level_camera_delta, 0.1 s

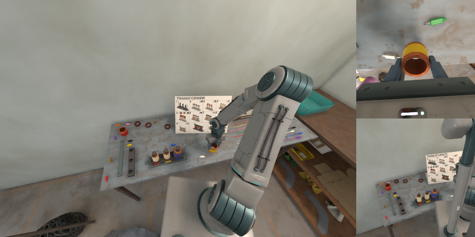R 241 734 390, 5 99 -15, 97 -1 26, 57. Base. Head 6 49. Camera 811, 0 75 66, 100 0 0

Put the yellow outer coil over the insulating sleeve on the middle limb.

R465459494499487500490 B500500500 E501500
